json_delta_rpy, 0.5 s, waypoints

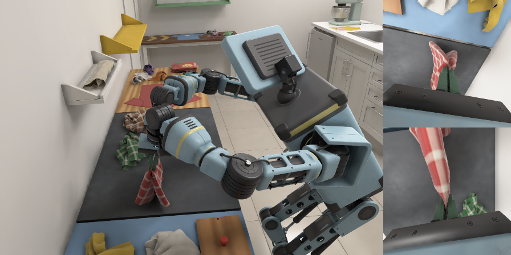R 650 -38 958, 22 9 -97, 98 1 22, 5. L 650 151 987, 22 -12 -97, 98 0 22, 2. Base. Camera 548 1049 1600, -4 -88 -46, -100 7 -4

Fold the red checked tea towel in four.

{"right": {"position": {"x": 12.5, "y": -0.2, "z": -5.1}, "rotation": {"roll": 0.0, "pitch": -15.9, "yaw": 0.7}, "grip": 0.00}, "left": {"position": {"x": 10.8, "y": 0.3, "z": -6.7}, "rotation": {"roll": -0.1, "pitch": -15.6, "yaw": 0.0}, "grip": 0.01}, "base": {"forward": -0.1, "left": 0.0, "turn_left": 0.0}}
